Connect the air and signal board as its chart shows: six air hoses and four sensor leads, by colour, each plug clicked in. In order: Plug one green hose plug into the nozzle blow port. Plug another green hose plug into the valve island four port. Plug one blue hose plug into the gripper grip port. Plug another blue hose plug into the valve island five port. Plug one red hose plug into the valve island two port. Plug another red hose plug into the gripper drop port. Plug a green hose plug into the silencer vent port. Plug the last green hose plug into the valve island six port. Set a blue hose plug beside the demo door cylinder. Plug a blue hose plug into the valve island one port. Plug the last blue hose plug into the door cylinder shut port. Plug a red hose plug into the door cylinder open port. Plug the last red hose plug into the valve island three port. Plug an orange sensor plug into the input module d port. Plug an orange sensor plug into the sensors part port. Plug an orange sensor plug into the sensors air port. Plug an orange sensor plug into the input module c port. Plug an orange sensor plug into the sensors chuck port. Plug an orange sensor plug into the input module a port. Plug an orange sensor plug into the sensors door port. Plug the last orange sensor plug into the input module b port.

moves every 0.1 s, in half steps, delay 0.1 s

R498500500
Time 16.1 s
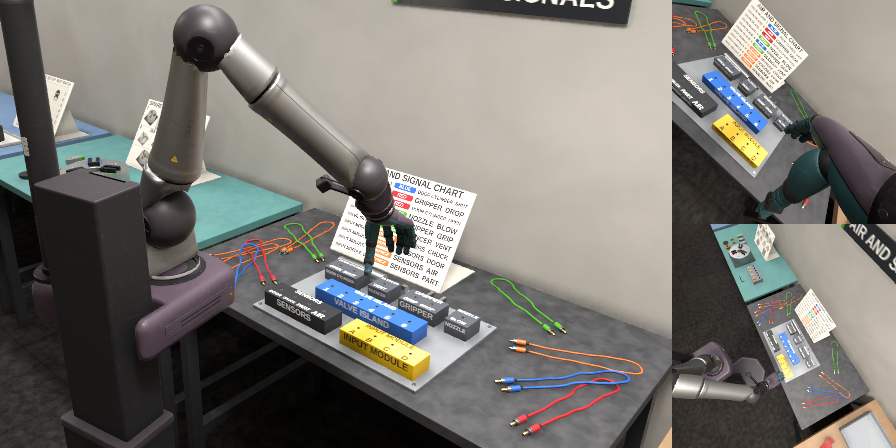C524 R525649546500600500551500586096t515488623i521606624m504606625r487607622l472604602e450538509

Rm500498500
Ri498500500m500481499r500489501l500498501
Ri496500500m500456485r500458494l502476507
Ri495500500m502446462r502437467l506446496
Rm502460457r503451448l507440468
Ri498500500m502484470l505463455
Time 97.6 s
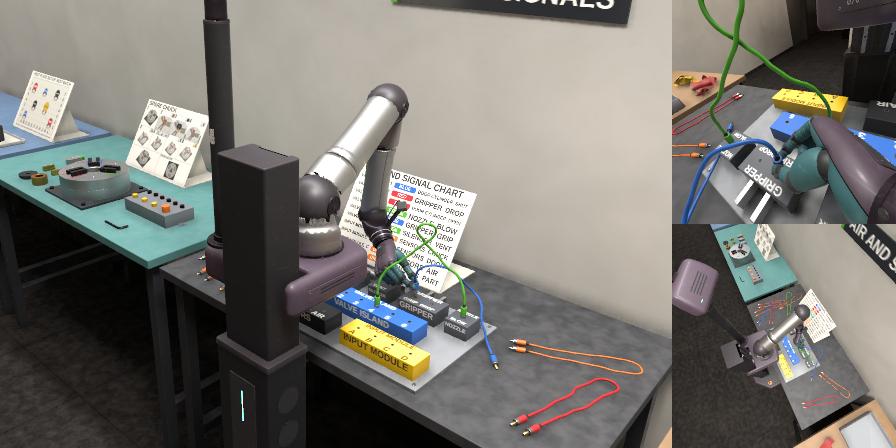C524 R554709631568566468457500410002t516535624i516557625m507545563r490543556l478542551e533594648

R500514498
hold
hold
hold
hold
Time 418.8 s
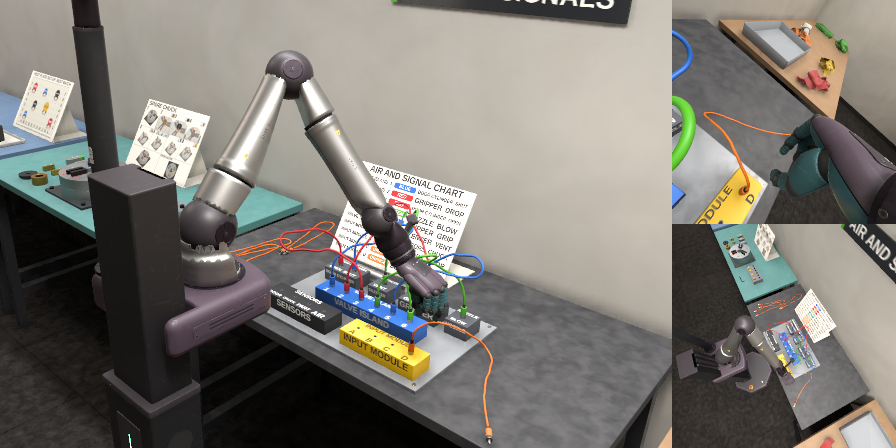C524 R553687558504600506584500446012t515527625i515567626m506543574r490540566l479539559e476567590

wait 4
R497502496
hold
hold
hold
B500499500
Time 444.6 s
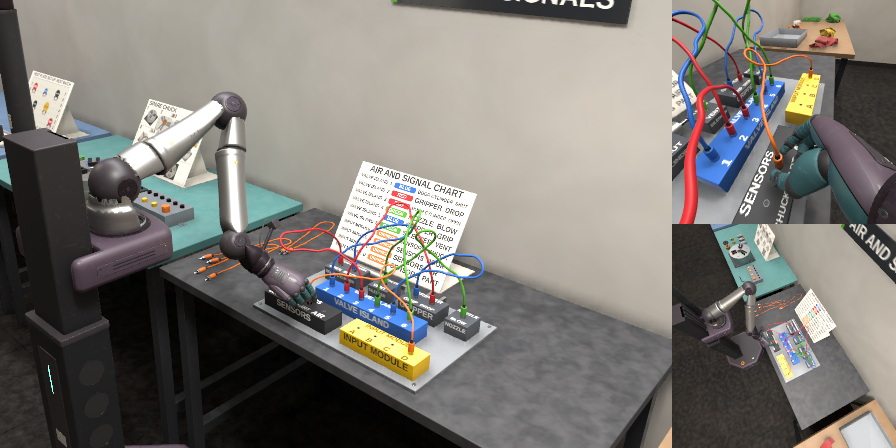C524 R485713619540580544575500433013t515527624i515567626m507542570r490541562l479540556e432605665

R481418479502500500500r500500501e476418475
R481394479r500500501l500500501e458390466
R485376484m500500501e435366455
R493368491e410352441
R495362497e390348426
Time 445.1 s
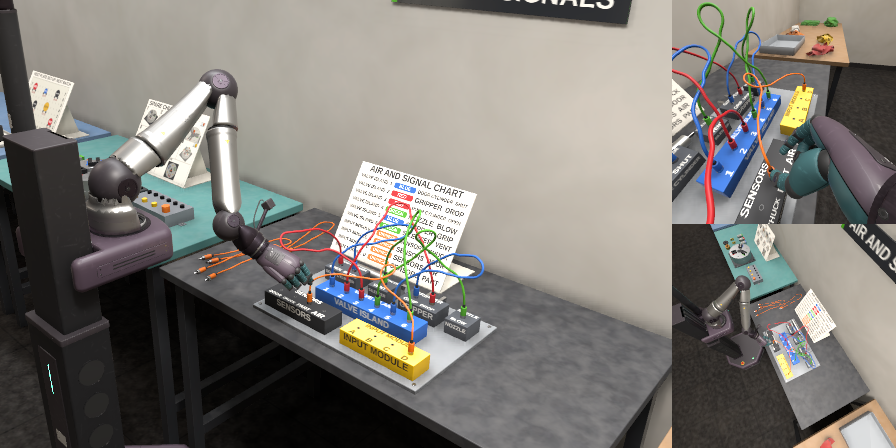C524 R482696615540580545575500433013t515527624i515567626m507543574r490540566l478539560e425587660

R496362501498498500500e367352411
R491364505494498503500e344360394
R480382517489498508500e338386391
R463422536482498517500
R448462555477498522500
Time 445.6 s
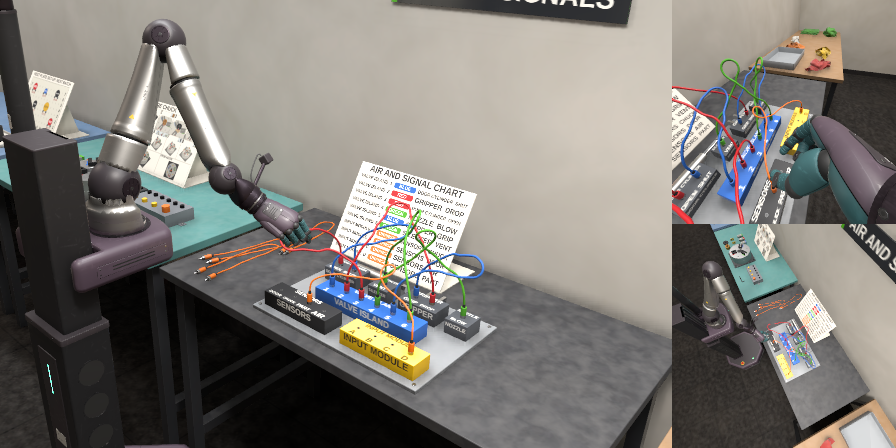C524 R481667616539582543575499434013t515527624i515567626m507543574r490540566l478539560e397557641

R438488572473498524500
R430496582471498525500
R426498586469498525500
R424498584469498525500
R429498578471498525500
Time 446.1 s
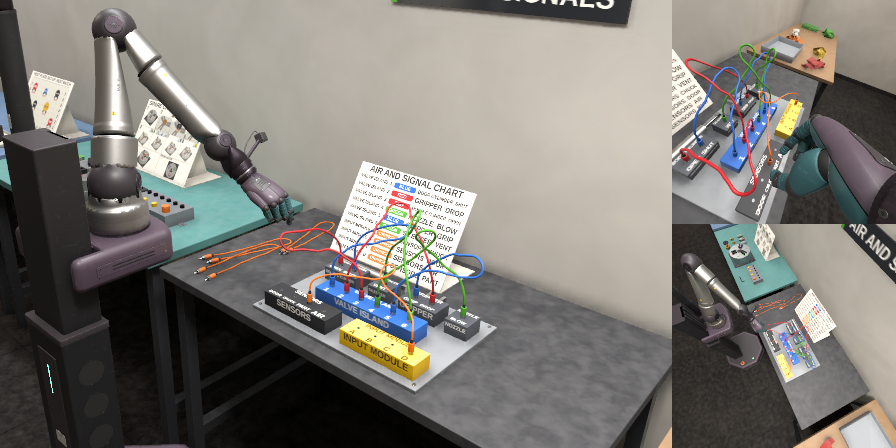C524 R467663630523594527576500435013t515527624i515567626m507543574r490540566l478539560e371554641

R440498568475496522500
R452498554480498517500
R464500540486498512500
R478500526491498509500
hold
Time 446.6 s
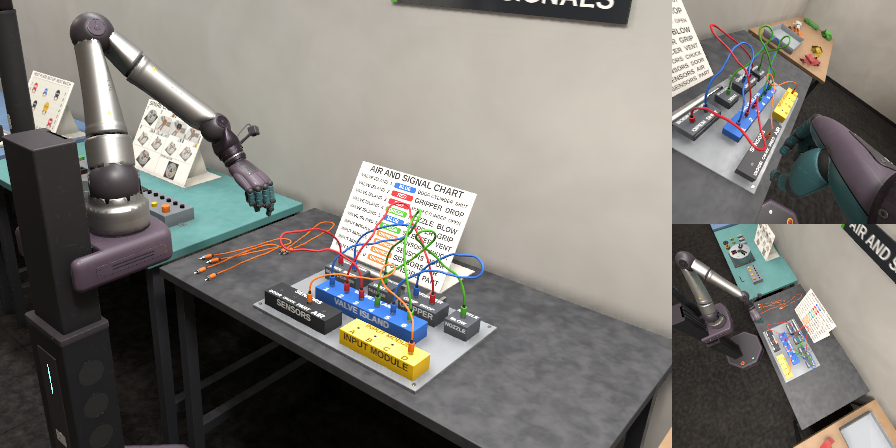C524 R455663643509599510577499436013t515527624i515567626m507543574r490540566l478539560e359556644

R497500505
hold
R500500498500500500500
hold
hold
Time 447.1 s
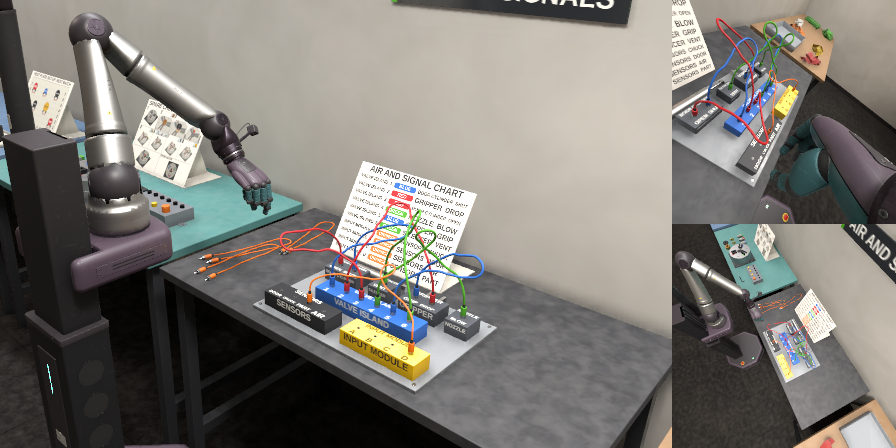C524 R453663645507599508577500437013t515527624i515567626m507543574r490540566l478539560e359556643

B505497500
B515492500
B526487499
B536482499
B544477499
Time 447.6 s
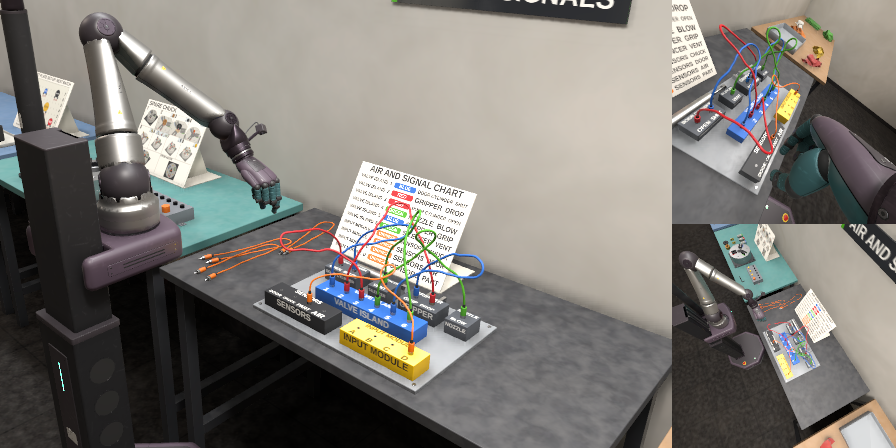C524 R461663648507599508577500437013t515527624i515567626m507543574r490540566l478539560e365556646

B550473499
B554471498
B557470498
B557471498
B555472499
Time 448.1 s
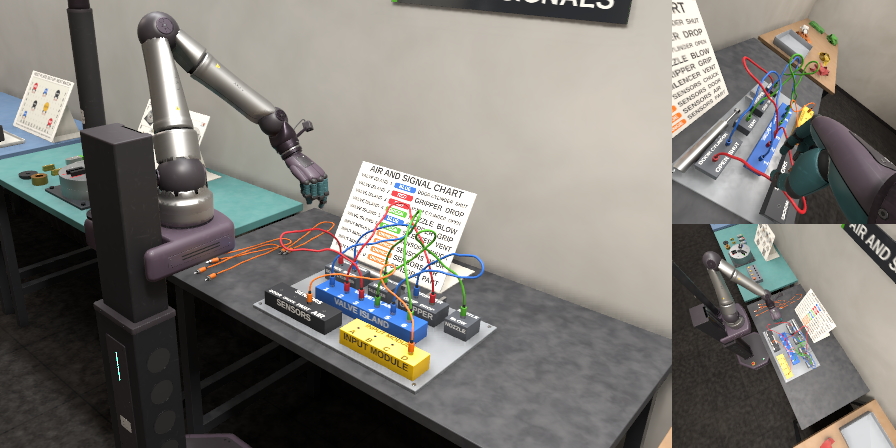C524 R492663659507599508577500436013t515527624i515567626m507543574r490540566l478539560e395556657

B551473499
B546476499
B538480499
B529485499
B519490499
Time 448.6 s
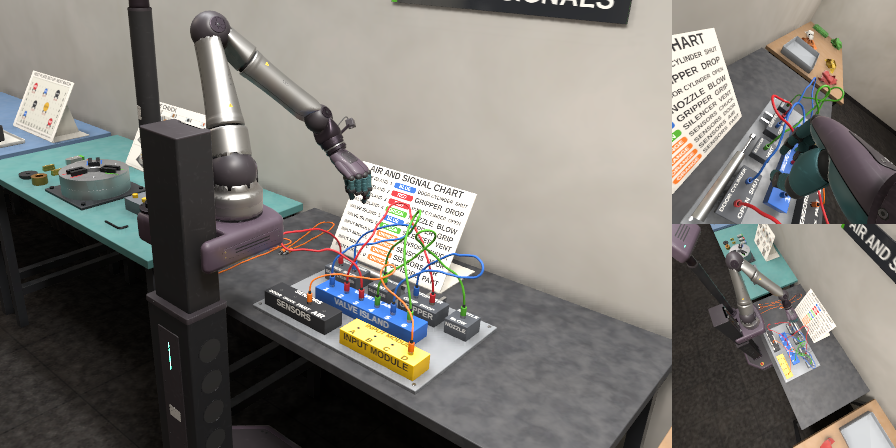C524 R519663668506599508577500436013t515527624i515567626m507543574r490540566l478539560e423556667

B509495500
hold
hold
hold
hold
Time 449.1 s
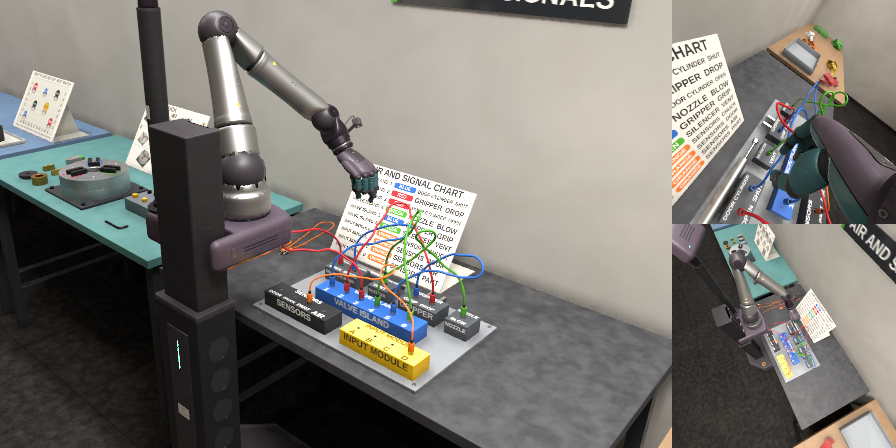C524 R522663669507599508577500436013t515527624i515567626m507543574r490540566l478539560e428556669

hold
hold
hold
R486500512495500505500
R470500531487498510500
R448498558478498517500
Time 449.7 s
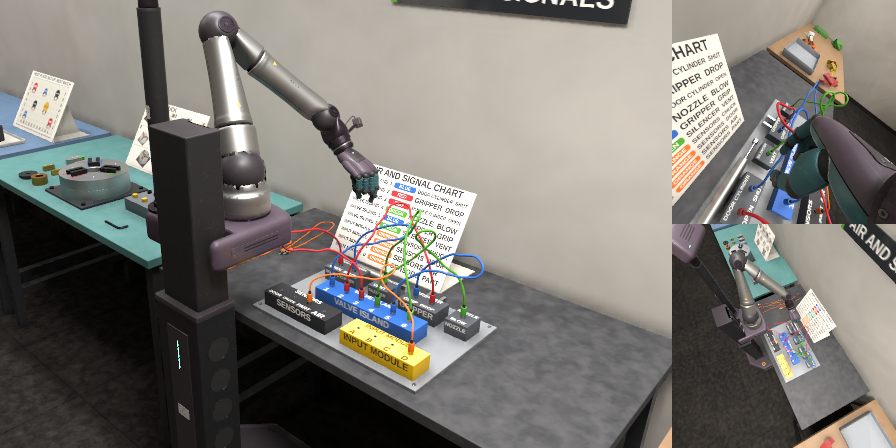C524 R522663670506600507577500436013t515527624i515567626m507543574r490540566l478539560e428556669

R429498578471496523500
R415500592466496527500
R406502597464496530500
R404502600462496532500
R402506602462496532500
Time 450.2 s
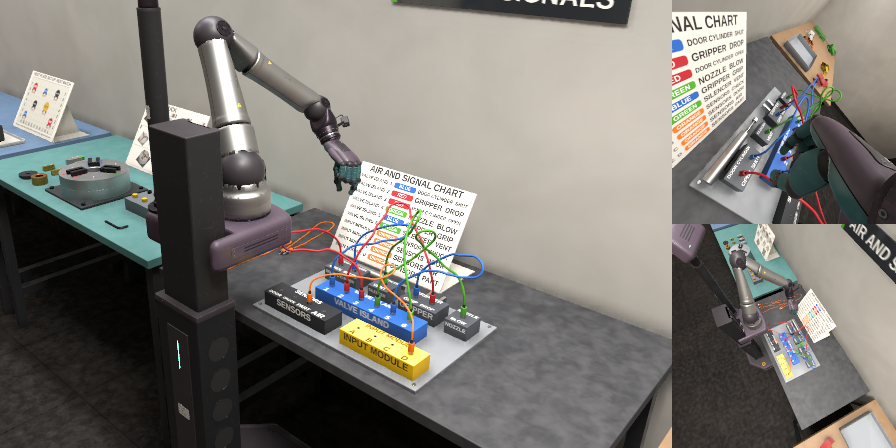C524 R507663685491599487578499438013t515527624i515567626m507543574r490540566l478539560e424561675

R406524599462496532500
R409548595464496530500
R416574586466498527500
R423594579469498525500
R432608569471498525500
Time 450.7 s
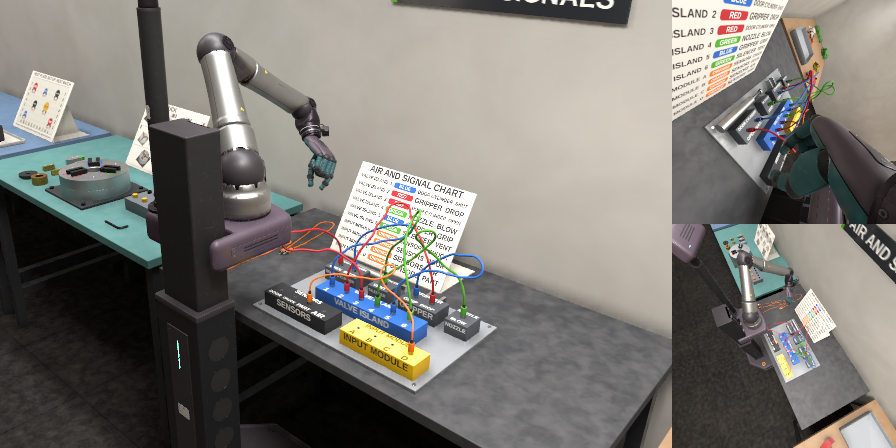C524 R487669706472588461580499440013t515527624i515567626m507543574r490540566l478539560e423574691

R439616564473498522500
R449626552475498522500
R460632543478498517500
R476632526484500515500
R486626512489500510500
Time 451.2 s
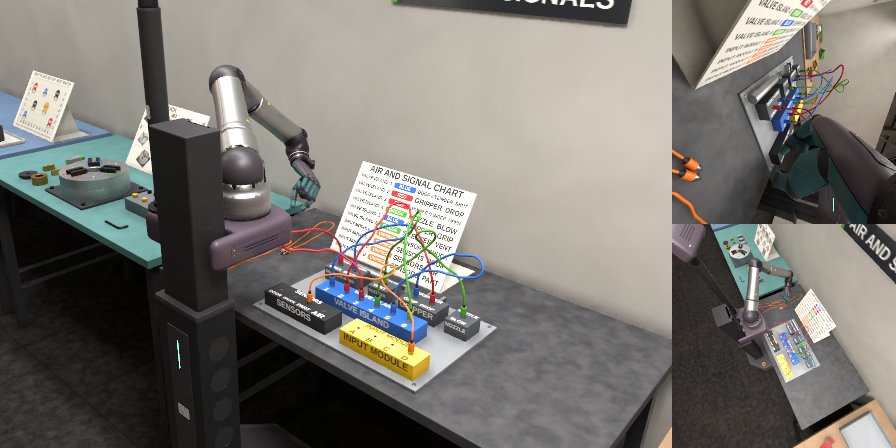C524 R474693719461573444581499442013t515527624i515567626m507543574r490540566l478539560e427598708

R496608503
R500590498
R500568498
R500548498
R500528498
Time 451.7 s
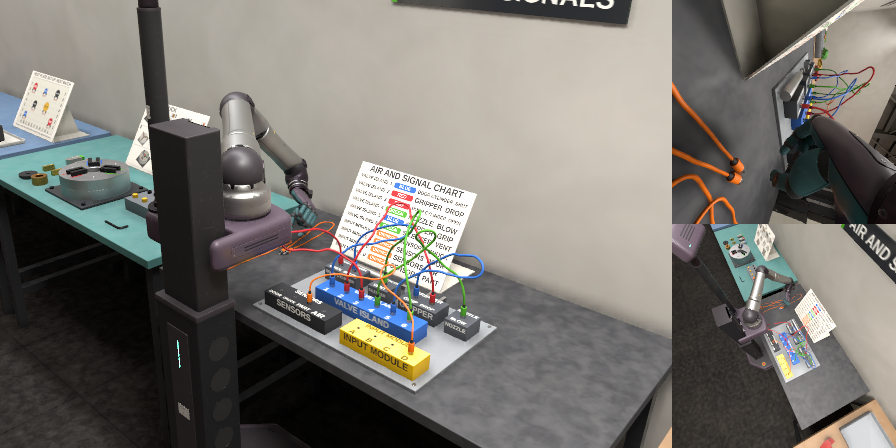C524 R472715721458568440582500442013t515527624i515567626m507543574r490540566l478539560e431617715

hold
hold
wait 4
R501498496
hold
hold
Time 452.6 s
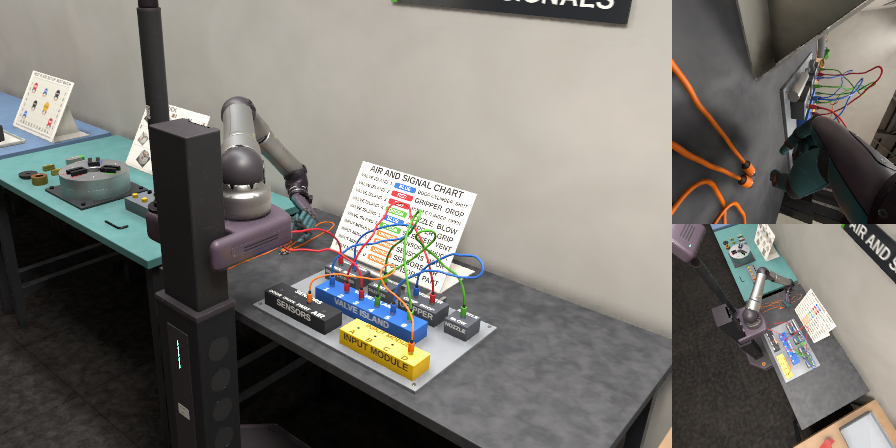C524 R472719720457568440581500442013t515527624i515567626m507543574r490540566l478539560e432619716

hold
R498508502495500505500
R495518507489498508500
R495530509484498513500
R495534507482498513500
R496532503485498510500
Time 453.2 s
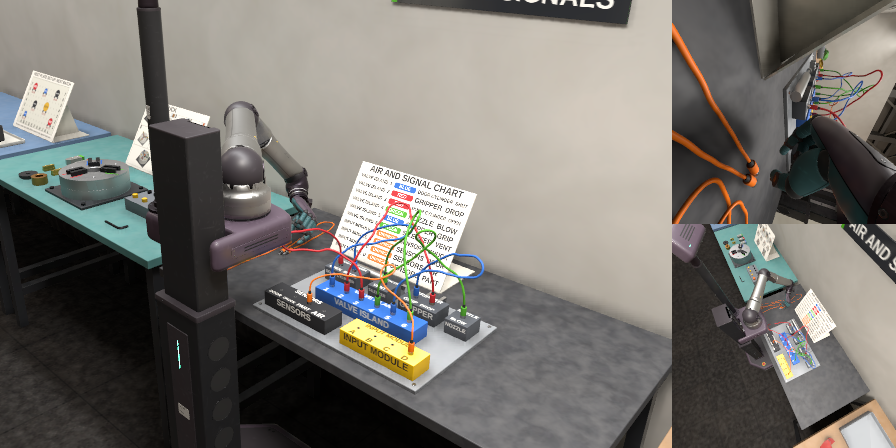C524 R472721722456563437582500443013t515527624i515567626m507543574r490540566l478539560e434624717

R498526500
R500518498
R499512496
R497508490
R496506484
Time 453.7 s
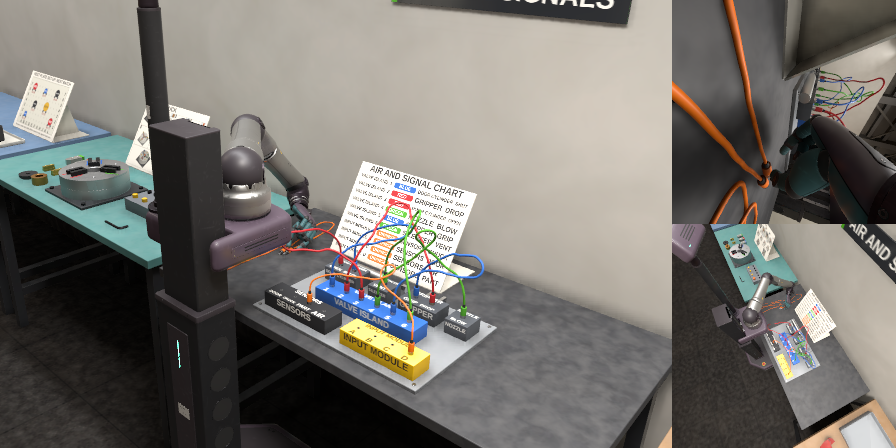C524 R471726722453557432582500443013t515527624i515567626m507543574r490540566l478539560e438633717

R493506479
R492506477
R497506482
R505506491
R510506502
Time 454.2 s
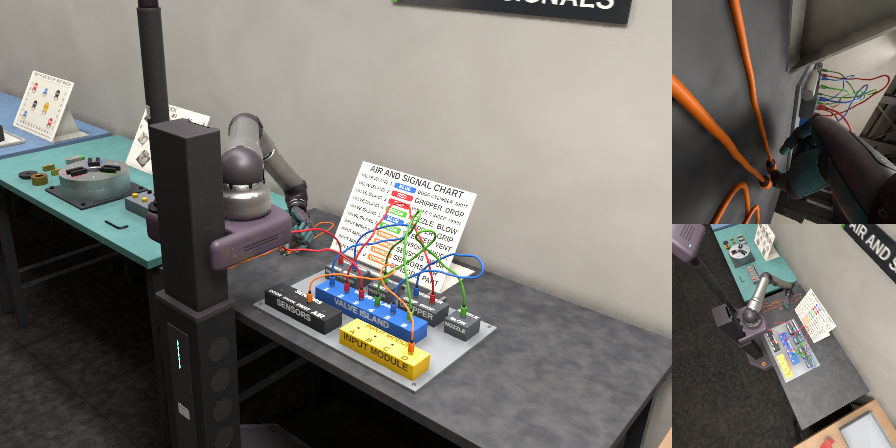C524 R470728719453557432582500443013t515527624i515567626m507543574r490540566l478539560e436632717

R513508508
R511508508t501501501
Rt500501500
R502502502
hold
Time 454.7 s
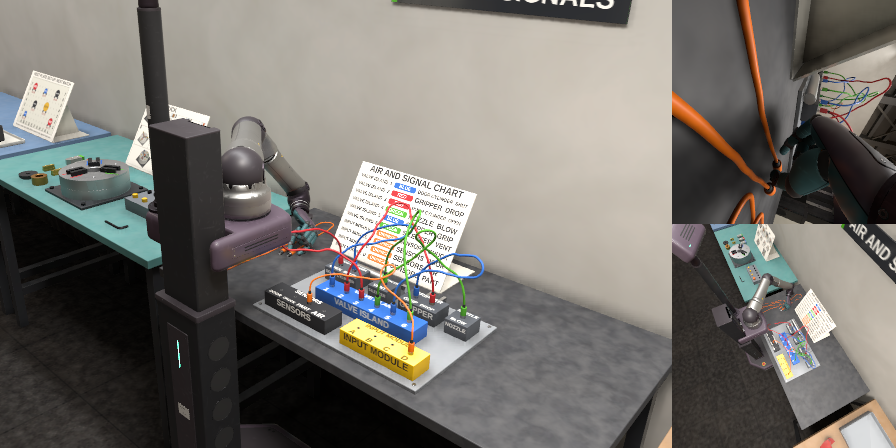C524 R472730720453557432582500443013t515527625i515567626m507543574r490540566l478539560e439634717

R500500498
hold
hold
hold
R495498497500496500500
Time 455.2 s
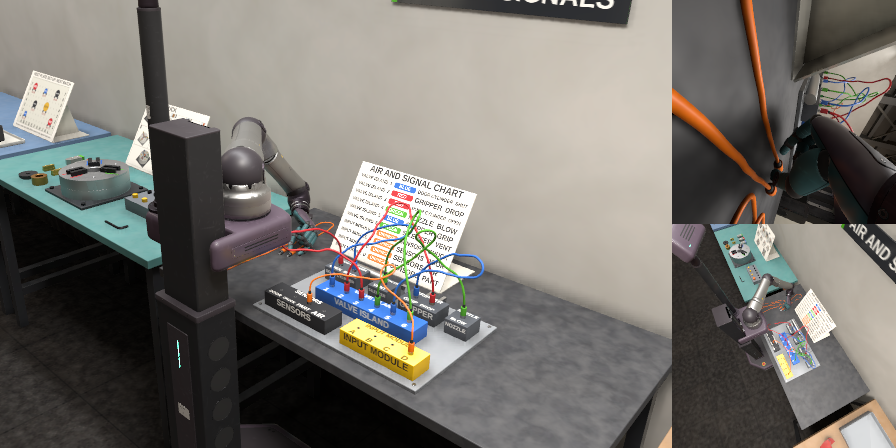C524 R472730720453557432582500443012t515528624i515567626m507543574r490540566l478539560e439635717

R491500497500490500500
R490500498500486500500
R490500498500486500500
R493498497500490500500t500499500
R495498497
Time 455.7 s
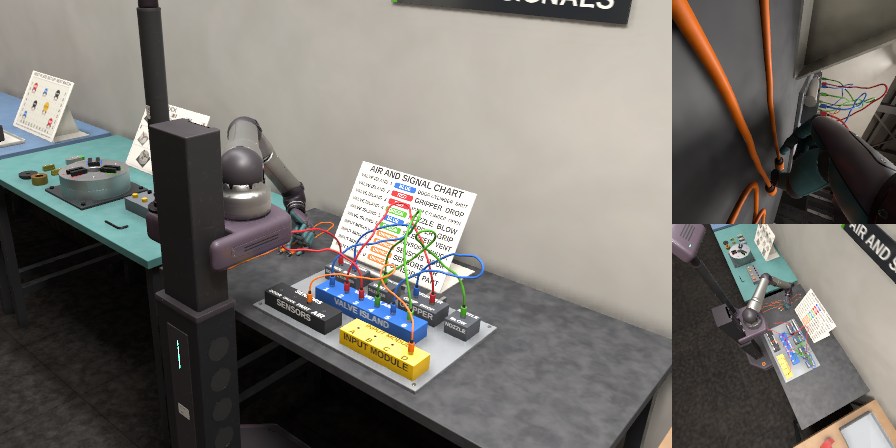C524 R471730720458557429586500450012t515528624i515567626m507543574r490540566l478539560e436634717

hold
hold
Rt500505500i500494500
hold
Ri501493500
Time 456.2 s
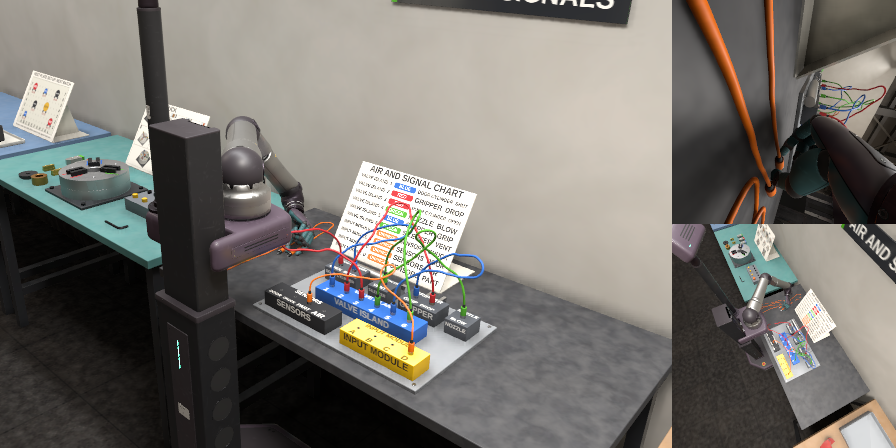C524 R471730720459557428587500451009t515529624i515564626m507543574r490540566l478539560e434634717

Rt500504500i501493500
Rt500504500i501494500
Rt501502500i501494499
Rt501505498i501492497m500500499r500500499l500500499
Rt501511496i502487495m500500497r500500497l501500497
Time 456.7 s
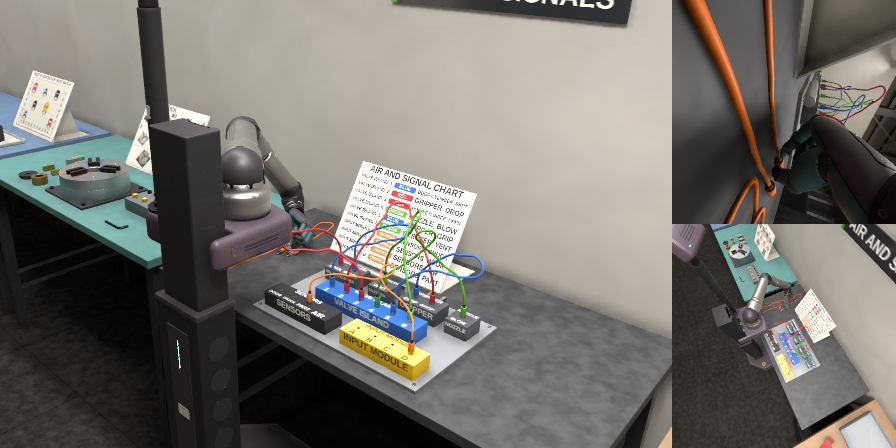C524 R471730720460557428587500451003t515532625i516558626m507543574r490540566l478539560e434634717

Rt501508497i502492497
Rm500500497r500500497l501501497
Rm500500497r500500497
Rt501509498i501491497m500500497l500500498
Rt501511497i501489496m500500497r500500497l500500498
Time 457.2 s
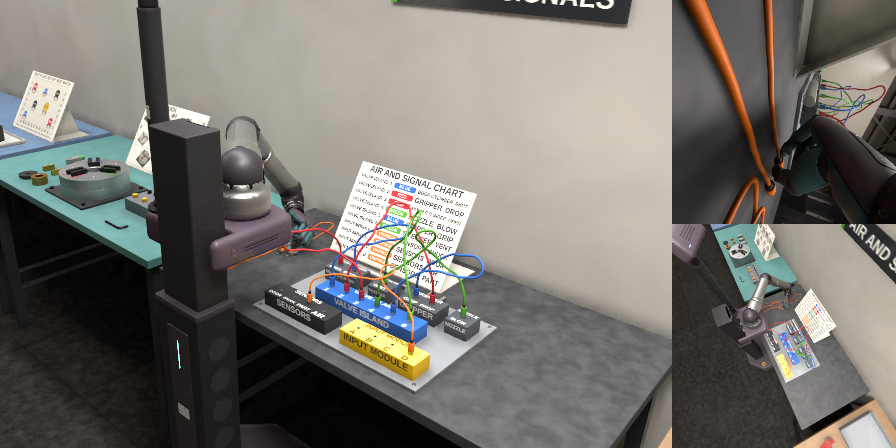C524 R471730720459557428587500451002t515533624i516557626m507543569r490540561l479540556e434634717

Rt501513496i502487495m500500497l500500498
Rt500507498i501493498m500500497r500501497l500501498
R500488498t501511497i502489496m500500497l500501498
R500468498t501514496i502487495r500501498
R502438498i502486495m500501498r500501498l500501499
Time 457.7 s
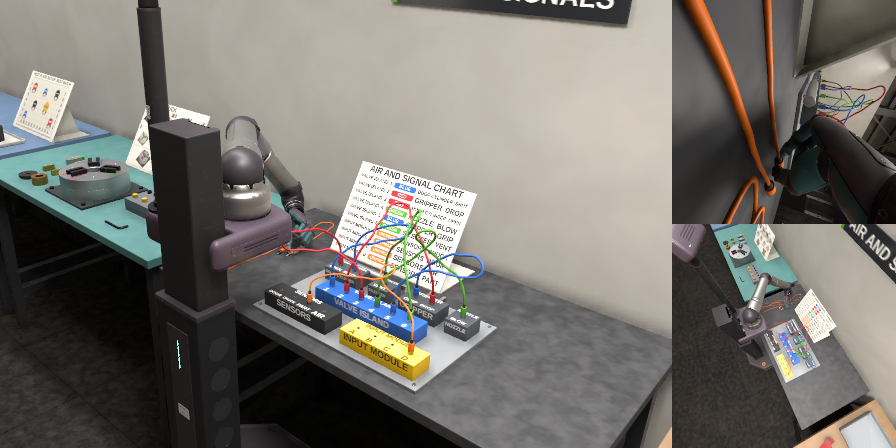C524 R471729720459557428587500451002t515533624i516557626m507544565r490541558l478541552e434634717

R506404497l500501499e481426493
R511380494500498500500r499501499e478412489
R519366491500496500500e477404483
R530364487500492500500t502515495i503484494m500500499r500501499
R540364484498488500500t502518493i503481492
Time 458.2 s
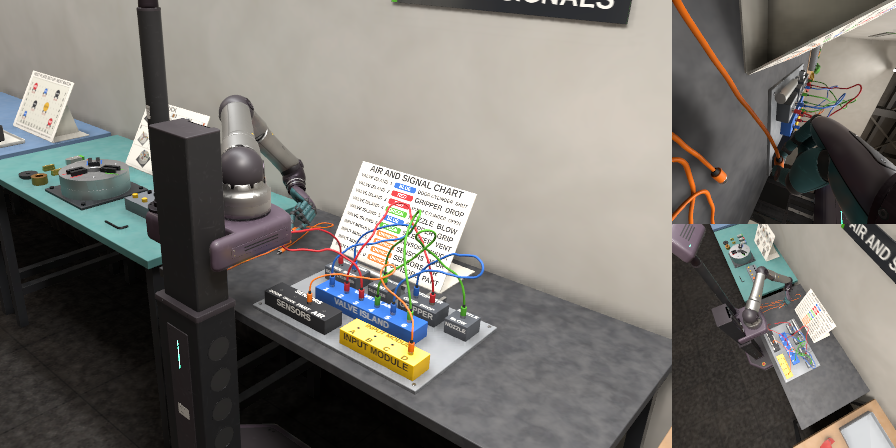C524 R473707720460557428588500452002t515533624i516557626m507545563r490542556l478542551e431618715

R548366483498486500500t502521492i504478491
R552368480498484500500t503524491i505476489
R556370479500484500500t503527489i505473487
R561374478500482500500t504530487i506471485
R573396475500478500500
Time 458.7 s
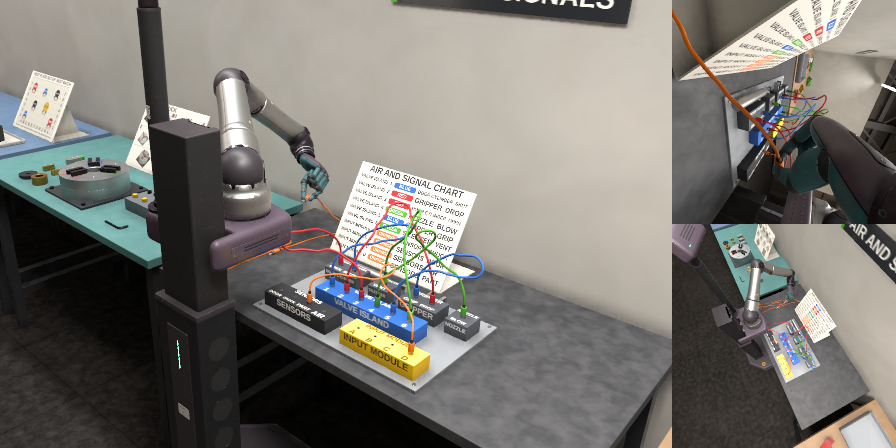C524 R484680716468557424592500461001t515534624i516557626m507545563r490543556l478542551e429598709

R588432468498474500500t504529487
R592468468498472500500
R586488469498474500500
R571496475500478498500
R554498480500484498500
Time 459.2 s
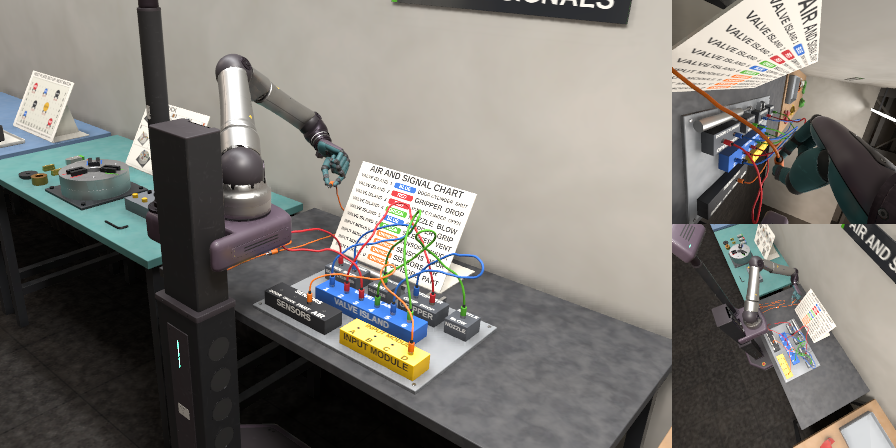C524 R502668710482556419598501478001t515535624i516557626m507545563r490543556l478542551e431588704

R534498485500488498500
R517498491502494500500t503526489i505473487
R507500495t502518494i503481492m500501499l500500499
Rt501513496i502486495
Rt502513496
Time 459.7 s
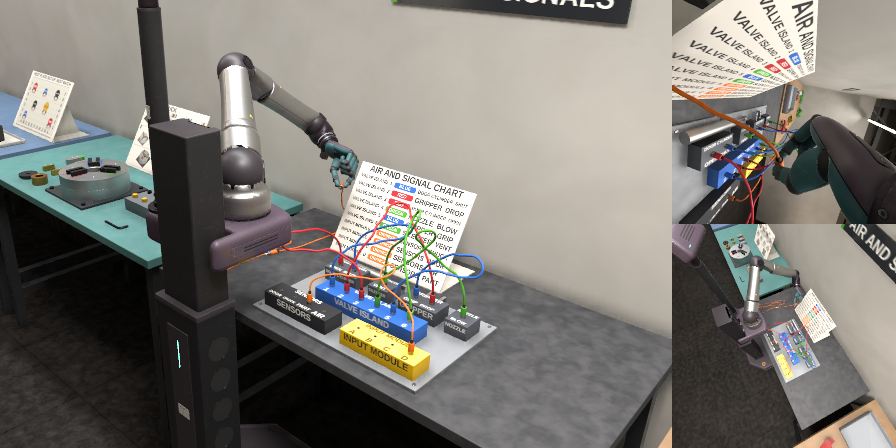C524 R508668708487557419599500484002t515534624i516557626m507545562r490543555l478542551e433586703

hold
Rm500499501l501500501
hold
hold
B498499500
B492496500
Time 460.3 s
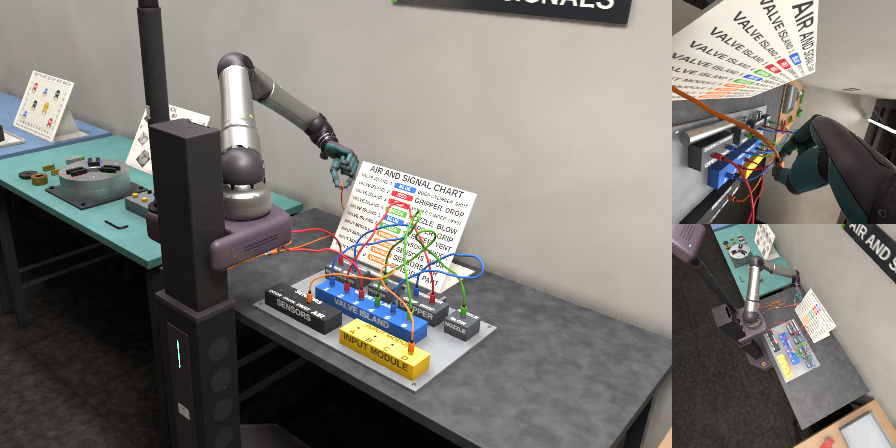C524 R508669708487557419599500484002t515533624i516557626m507545563r490543556l478542551e433586703

B483491500
B474486499
B466482499
B459478499
B453475499
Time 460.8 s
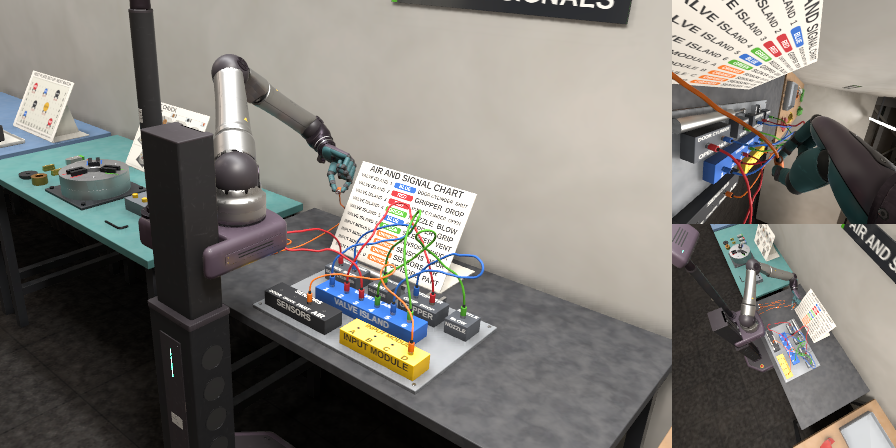C524 R505668696487557419599500484002t515533624i516557626m507545563r490543556l478542551e430586691

B448472499
B444470499
B442468499
B441468499
B441468499
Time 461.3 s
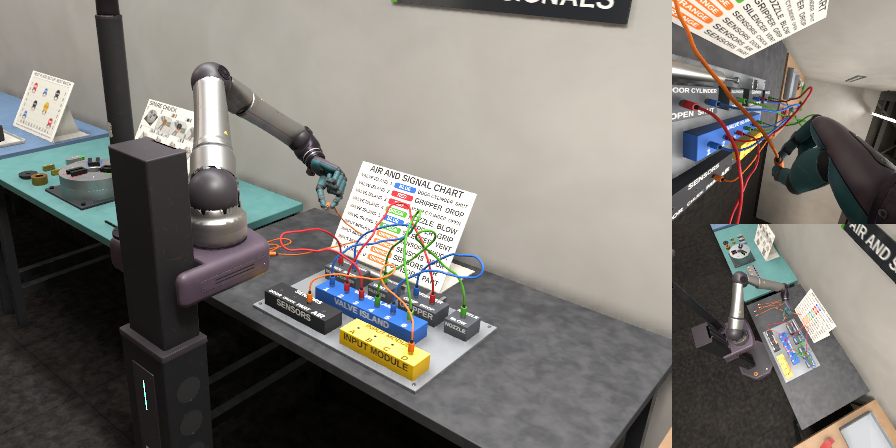C524 R497668664487557419599500484002t515534624i516557626m507545563r490543556l478542551e422586660

B442469499
B445470499
B449473499
B454476499
B460479499
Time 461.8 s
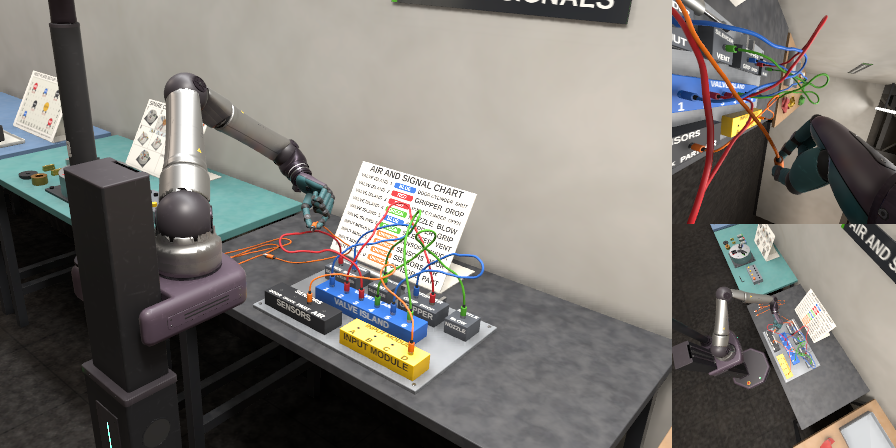C524 R489668630486557419599500483002t515534624i516557626m507545563r490543556l478542551e414587626

B467482500
B475487500
B484492500
B493496499
hold
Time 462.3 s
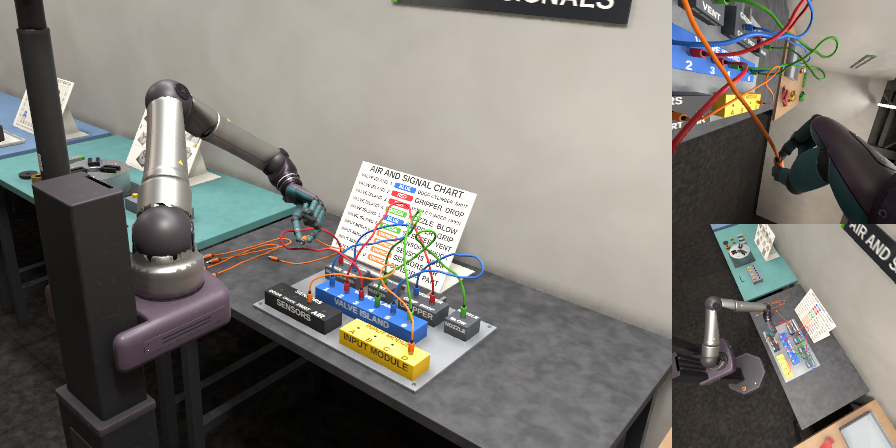C524 R484668612486557419599500483002t515534624i516557626m507545563r490543556l478542551e409587608

hold
hold
R499496494500500500500
hold
R499498496
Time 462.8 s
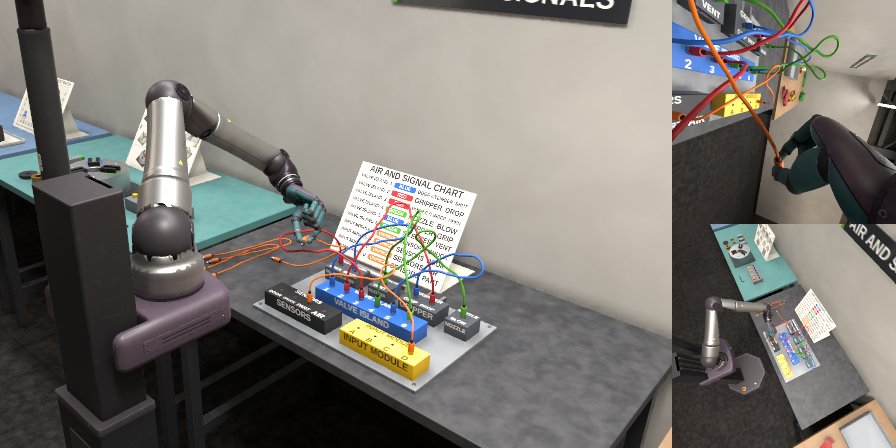C524 R484668612486557419599500483002t515534624i516557626m507545563r490543556l478542551e409586608

hold
hold
hold
R519498491502494500500
R538498484506488499500
R551496478516486498500
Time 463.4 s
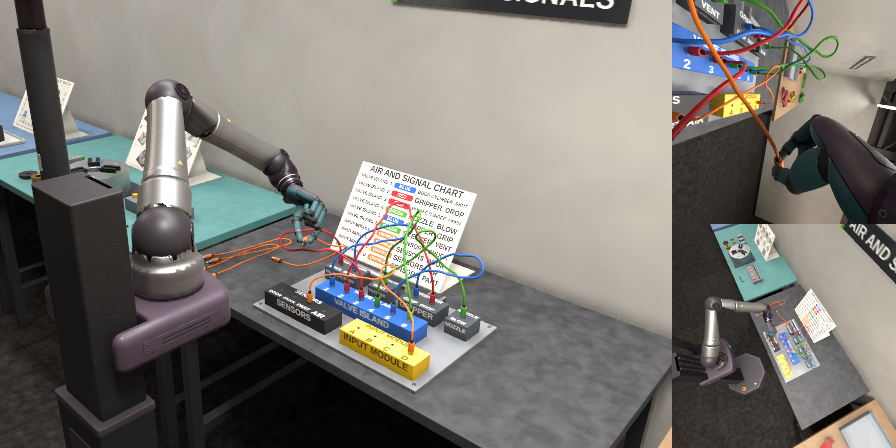C524 R485668611488557419599500485002t515534624i516557626m507545563r490543556l478542551e409586608

R555494475528484498500
R545494477538486496500t501517494i503483493
R535492480544490497500t501520492i504480491
R522494485548492497500t501523491i504477490
R514494488548494499500t502526489i504475488
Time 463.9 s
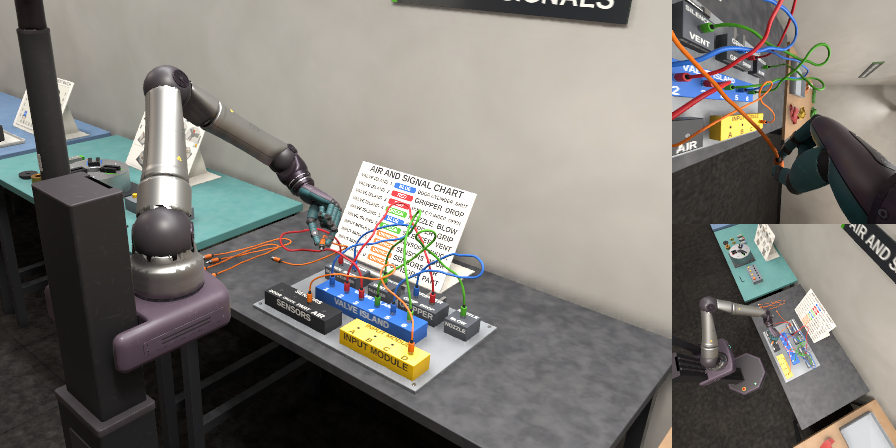C524 R495668608496574433600500494002t515534624i517557626m507545563r490543556l478542551e410578602

R506494489548494499500t504528488i504472486
R503494491548496499500t504526489i503473487
R499496492548496499500t504518494i502481492m500501499
R499496492548496499500t504513496i502486495
R499496494548494499500
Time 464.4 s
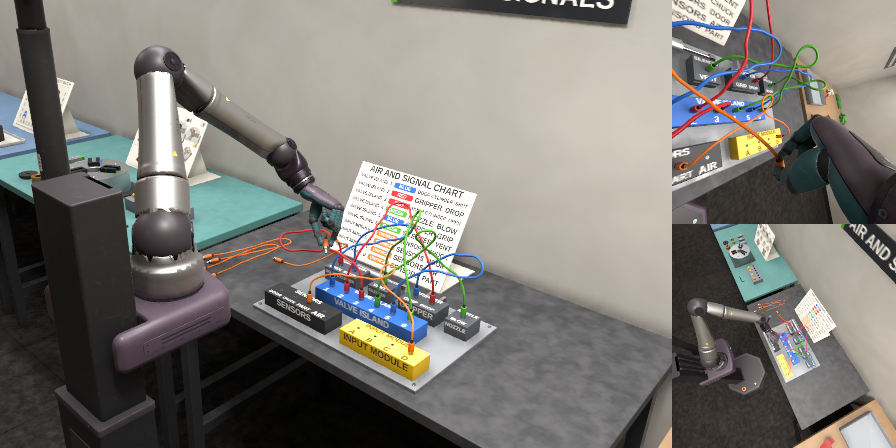C524 R497668608499593462600500498002t514534624i516557626m507545562r490543556l478542551e410566590

R499496494548494499500
R497496494549494501500m500499501
R497498494549496501500
R497498494549496501500
R499500494549496501500
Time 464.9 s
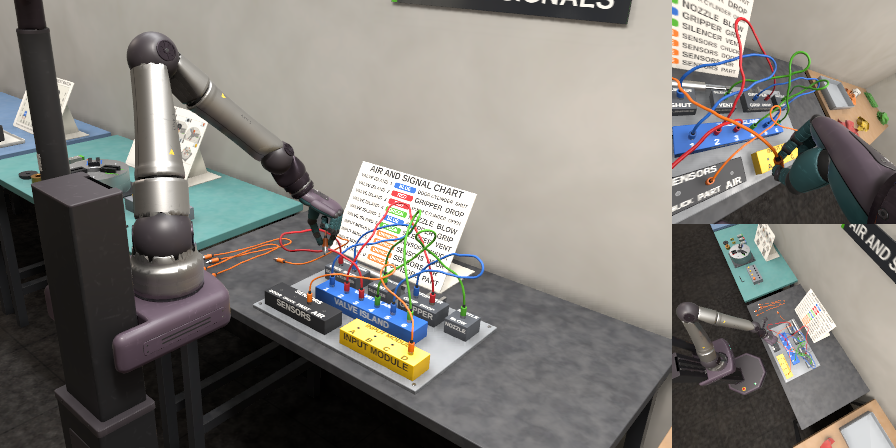C524 R496668609500600497600500502002t515534624i516557626m507545563r490543556l478542551e411557578

R499500494549496503500
R499502494549496503500
R501506494549496503500
R501516494549494503500t502517494i503483493
R501538494549494503500t502515495i503484494
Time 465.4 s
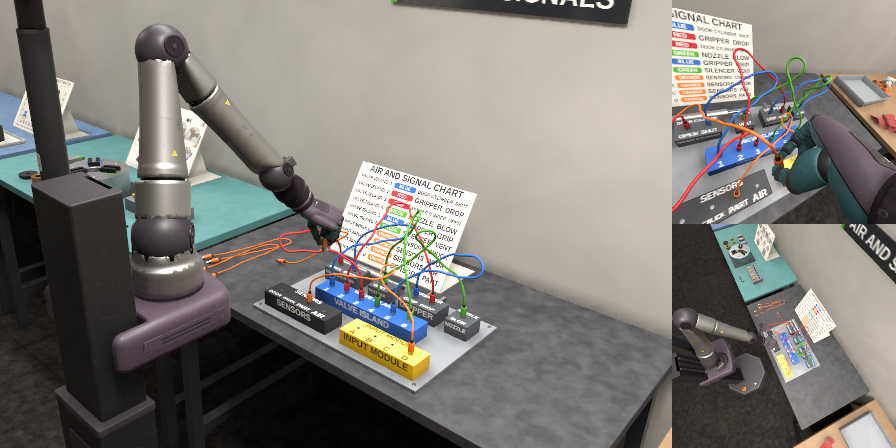C524 R496669609498595531600500505002t515534624i516557626m507545563r490543556l478542551e418552569

R499564496547496503500t502518493i503481492
R499596496539496504500t502521492i504478491e600576614
R497620496529498504500t503524490i505476489
R497628496519498503500t503526489i505473487
R497622496t504529487i506470485
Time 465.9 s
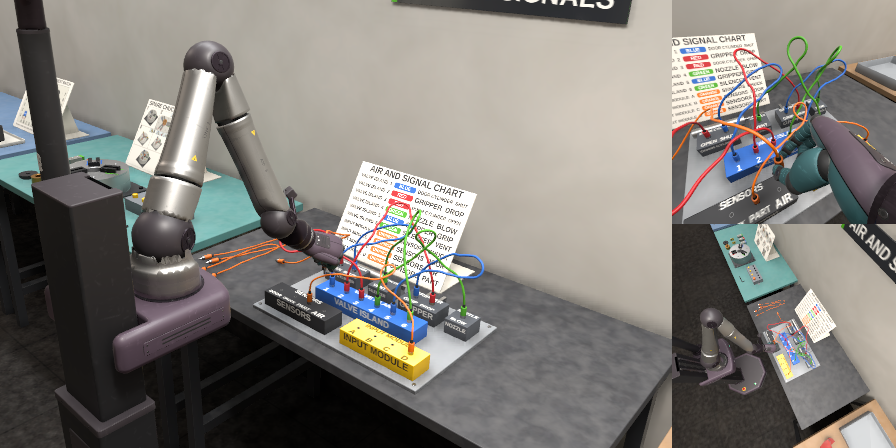C524 R496686610496583556600500508001t515535624i516557626m507545563r490543556l478542551e437562582

R499604494t503526489i505473487
R499586494t502518494i503481492m500501499e541598569
R499566496t502512496i502486495
R500548498
R500528498t502513496
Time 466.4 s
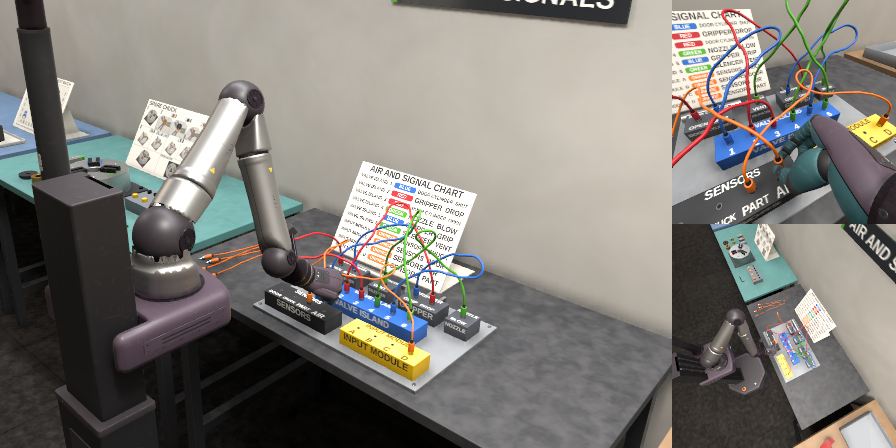C524 R496706610495581559600500508002t515534624i516557626m507546562r490543556l478542551e450585601

Rm500500501
hold
hold
hold
hold
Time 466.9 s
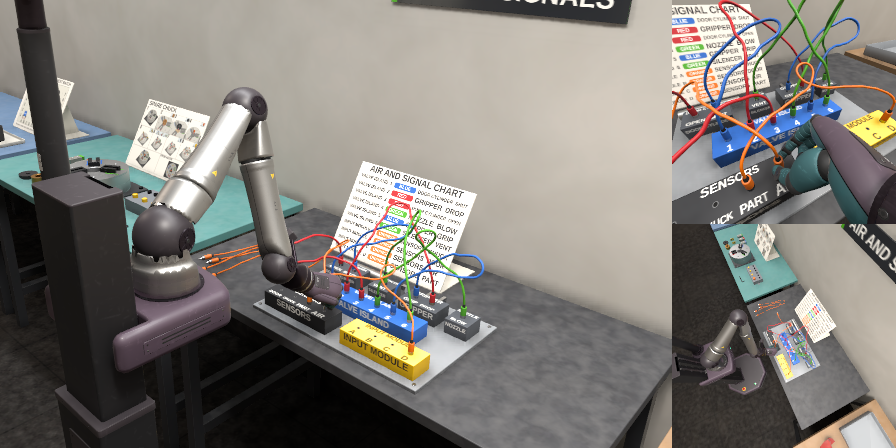C524 R496708610495581559600500508003t515534624i516557626m507546563r490543556l478542551e451589603

hold
hold
hold
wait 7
R502502498
R502504500
